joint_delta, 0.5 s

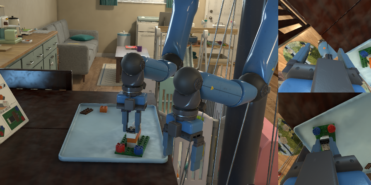R joints -21 17 90 1 -107 -17, 503 -44 91, 0 2 -100, 63 -77 -2, 31. L joints 0 17 91 0 -109 0, 535 218 100, 0 0 -100, 0 -100 0, 94. Torso joints 843. Base. Camera 1182 784 547, -62 -73 -29, -77 64 4

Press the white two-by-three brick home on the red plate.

R502493498503507498488 L500501500500499500500 B500500500
